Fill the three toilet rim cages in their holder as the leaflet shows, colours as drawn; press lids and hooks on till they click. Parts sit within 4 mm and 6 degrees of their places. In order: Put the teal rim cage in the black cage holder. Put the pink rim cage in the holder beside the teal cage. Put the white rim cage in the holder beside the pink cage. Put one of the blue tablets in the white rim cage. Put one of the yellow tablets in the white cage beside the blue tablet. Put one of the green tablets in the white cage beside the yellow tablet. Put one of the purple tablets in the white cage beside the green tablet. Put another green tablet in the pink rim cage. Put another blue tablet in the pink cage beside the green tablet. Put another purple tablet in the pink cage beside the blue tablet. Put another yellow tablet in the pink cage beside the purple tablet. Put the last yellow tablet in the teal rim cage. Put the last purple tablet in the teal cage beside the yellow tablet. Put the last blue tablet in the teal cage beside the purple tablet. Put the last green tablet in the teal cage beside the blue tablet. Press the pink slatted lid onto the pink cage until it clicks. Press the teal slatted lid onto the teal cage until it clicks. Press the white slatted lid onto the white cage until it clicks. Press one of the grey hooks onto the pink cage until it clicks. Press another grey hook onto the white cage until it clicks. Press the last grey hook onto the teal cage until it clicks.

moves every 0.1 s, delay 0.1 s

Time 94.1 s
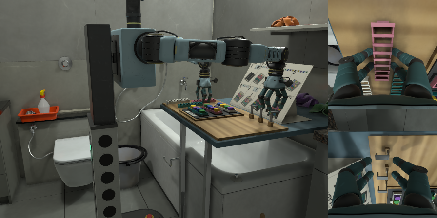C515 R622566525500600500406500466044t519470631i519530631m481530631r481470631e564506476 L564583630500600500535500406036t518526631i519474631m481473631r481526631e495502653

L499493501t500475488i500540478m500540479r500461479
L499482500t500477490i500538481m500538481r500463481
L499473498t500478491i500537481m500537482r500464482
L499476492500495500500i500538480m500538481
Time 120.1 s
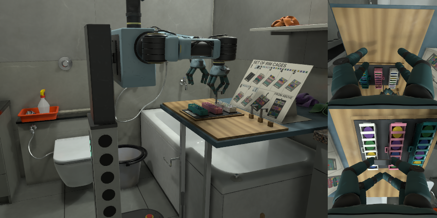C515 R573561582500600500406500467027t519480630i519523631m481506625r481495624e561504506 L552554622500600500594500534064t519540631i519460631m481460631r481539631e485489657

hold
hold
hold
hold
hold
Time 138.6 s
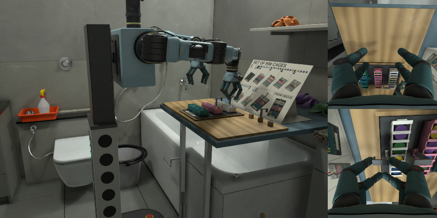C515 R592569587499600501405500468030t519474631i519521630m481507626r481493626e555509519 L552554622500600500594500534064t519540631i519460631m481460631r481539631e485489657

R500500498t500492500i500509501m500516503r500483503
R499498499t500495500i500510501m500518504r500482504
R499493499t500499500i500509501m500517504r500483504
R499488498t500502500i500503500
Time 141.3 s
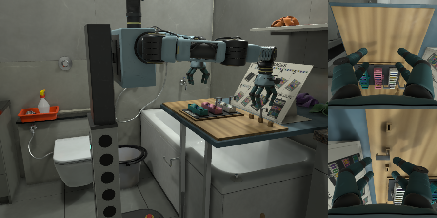C515 R617566540500600500406500467044t519469631i519530631m481530631r481471631e565507484 L553554622500600500594500534064t519540631i519460631m481460631r481539631e485489657

hold
hold
R497507500
R496514500t500506500i500495501m500494500r500505501
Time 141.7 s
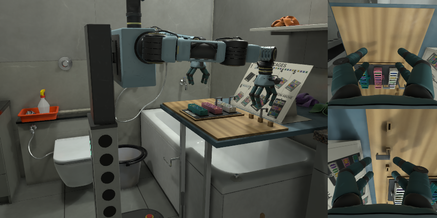C515 R617567541500600500406500467044t519469631i519530631m481530631r481471631e565507485 L553554622500600500594500534064t519540631i519460631m481460631r481539631e485489657

R497517499t500512500i500489501m500488500r500511501
R498514499t500512500i500489500m500488500r500511500
R499509499t500504499i500493498m500493498r500506498
Rt500514494i500477490m500479491r500521491
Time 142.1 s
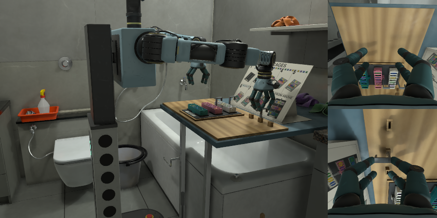C515 R617572541500600500406500467030t519478632i519524632m481519631r481480631e565509485 L553554622500600500594500534064t519540631i519460631m481460631r481539631e485489657

Rt500524488i500462480m500467481r500533481
Rt500529485i500458475m500465477r500535477
R499496499t500530485i500456473m500474482r500526482
R499492499r500525484
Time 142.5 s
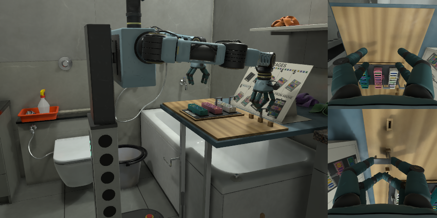C515 R617573541500600500406500467027t519479630i519522630m481505625r481495625e564510485 L553554622500600500594500534064t519540631i519460631m481460631r481539631e485489657

R499482499m500476483
R497474500t500529486
R491476504i500457474m500476483r500524483
R481484509t500528487i500458475m500477484r500523484
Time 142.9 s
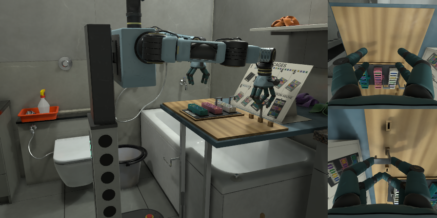C515 R616567541500600500406500466027t519479630i519522631m481505625r481495626e565507484 L553554622500600500594500534064t519540631i519460631m481460631r481539631e485489657

R466489516
R453490523
R442488529t500527488i500458476m500478485r500522485
R435487533
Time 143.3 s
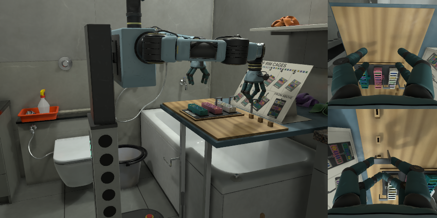C515 R605562547501600500406500467027t519479630i519522631m481505625r481495626e565505482 L553554622500600500594500534064t519540631i519460631m481460631r481539631e485489657

R432487535e501492511
R431487535
R431487535
R431487534i500459477m500478486
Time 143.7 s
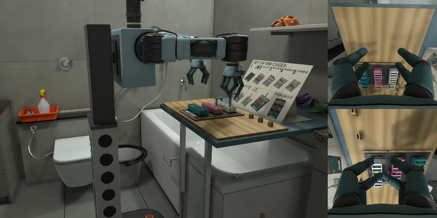C515 R582558560501600500406501467027t519479630i519522631m481505625r481495626e565503484 L553554622500600500594500534064t519540631i519460631m481460631r481539631e485489657

R435488533
R441490530
R454500523
R467511515t499526488r500521486
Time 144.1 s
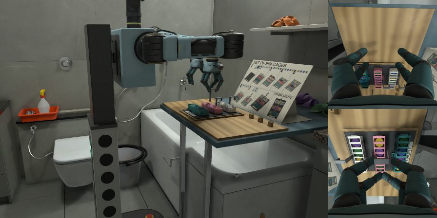C515 R561554571501600500406501467027t519479630i519522631m481505626r481495626e564501493 L553554622500600500594500534064t519540631i519460631m481460631r481539631e485489657

R482519507
R492520502
R497515500
R499509499
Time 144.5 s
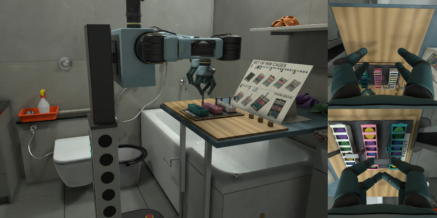C515 R555560574500600500406500467027t518479630i519522631m481505626r481495626e563503498 L553554622500600500594500534064t519540631i519460631m481460631r481539631e485489657

hold
hold
hold
hold
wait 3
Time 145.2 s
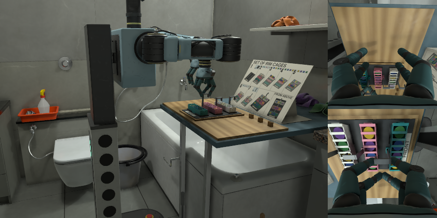C515 R555562574500600500406500467027t518479630i519522631m481505626r481495626e563504498 L553554622500600500594500534064t519540631i519460631m481460631r481539631e485489657

hold
R499502498500502500500
R499505498500503500500
R499509498
R499512498
R499511499
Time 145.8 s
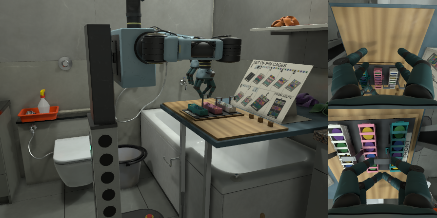C515 R555563574500600500405500469027t518479630i519522631m481505626r481495626e563505498 L553554622500600500594500534064t519540631i519460631m481460631r481539631e485489657

R499508499
R500504499
hold
hold
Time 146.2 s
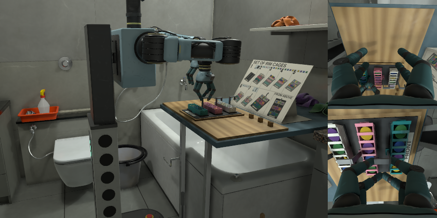C515 R555567574500600500405500469027t518479630i519522631m481505626r481495626e563507498 L553554622500600500594500534064t519540631i519460631m481460631r481539631e485489657

hold
R499503499
R499506499
R498508498
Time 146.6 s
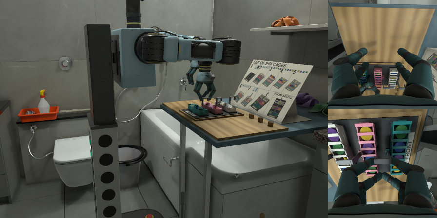C515 R555567574500600500405500469027t518479630i519522631m481505626r481495626e563507498 L553554622500600500594500534064t519540631i519460631m481460631r481539631e485489657

R497508498
R497508498
R497509498
R497508497500500500500t501526489i499459476
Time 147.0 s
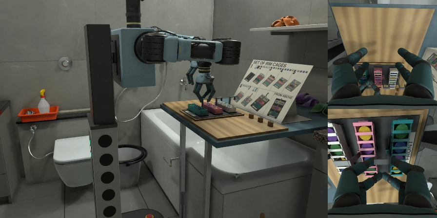C515 R555569574500600500405500469027t518479630i519522631m481505626r481495626e563508499 L553554622500600500594500534064t519540631i519460631m481460631r481539631e485489657

Rt501528488i500459477m500478485
R498507498r500522485
Rt500529487i500459476m500477484r500523484
hold
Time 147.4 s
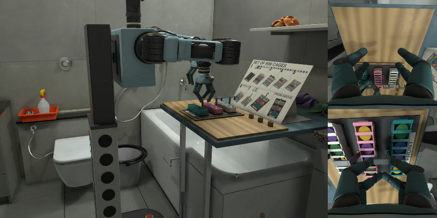C515 R554569574501600499405501469027t519479630i519521630m481505626r481495626e563508499 L553554622500600500594500534064t519540631i519460631m481460631r481539631e485489657

hold
R499504498t500515495i500477491m500487493r500512493
R500501498t501500500i500500501m500501500r500499500
R501501498t500498500i500502500m500502500r500498500
Rt500496500i500504500m500504500r500496500
R500501498t500492500i500508499m500515502r500486502
R499499499t500491501i500508500m500518504r500483504
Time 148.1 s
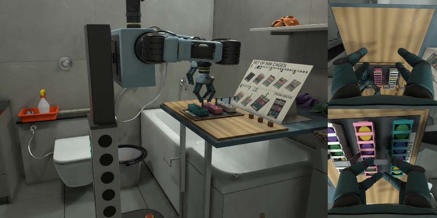C515 R555569574500600499405500469033t519476630i519525631m481507626r481492626e563508499 L553554622500600500594500534064t519540631i519460631m481460631r481539631e485489657

R499494499t500497501m500517504r500483504
R500488498t500500501i500501501m500512503r500488503
R502482491
R505479482t500495500i500504500m500510501r500490501
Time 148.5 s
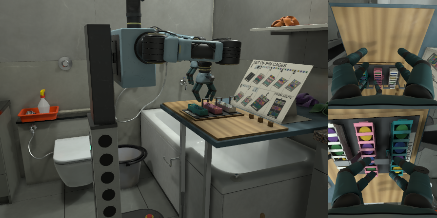C515 R555568574500600500405500469046t519470631i519532631m481525630r481475630e563507498 L553554622500600500594500534064t519540631i519460631m481460631r481539631e485489657

R511480468t500494500
R516483454i500504500
R520485444t500494500i500506500m500508500r500492500
R521485438t500495500m500506500r500494500
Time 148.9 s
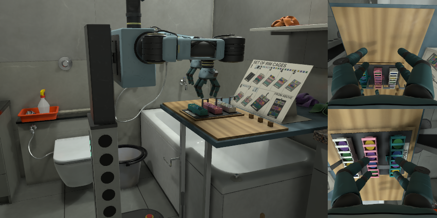C515 R558561565500600500405500469054t519465631i519535631m481534631r481466631e565504488 L553554622500600500594500534064t519540631i519460631m481460631r481539631e485489657

R521486439
R519487444
R514490456
R510493469
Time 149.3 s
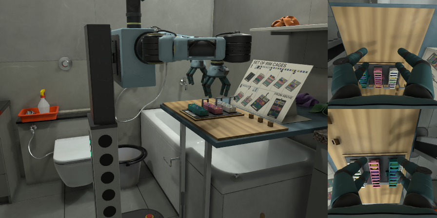C515 R565557547500600501405501469063t519460631i519539631m481539631r481461631e563502468 L553554621500600500594500534064t519540631i519460631m481460631r481539631e485489657

R505496483
R502498492
hold
hold
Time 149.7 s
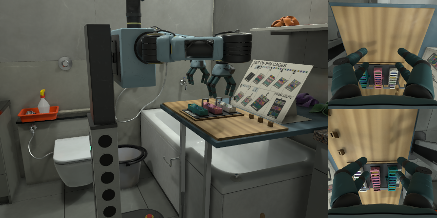C515 R568554537500600500405500469063t519460631i519539631m481540631r481460631e561502461 L553554621500600500594500534064t519540631i519460631m481460631r481539631e485489657

hold
hold
hold
hold
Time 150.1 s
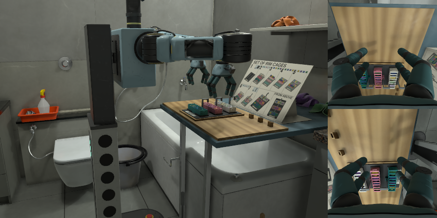C515 R568554537500600500405500469063t519460631i519539631m481540631r481460631e560502461 L553554621500600500594500534064t519540631i519460631m481460631r481539631e485489657

hold
hold
hold
hold
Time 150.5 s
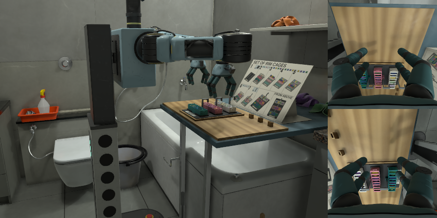C515 R568554537500600500405500469063t519460631i519539631m481540631r481460631e561502461 L553554621500600500594500534064t519540631i519460631m481460631r481539631e485489657

done
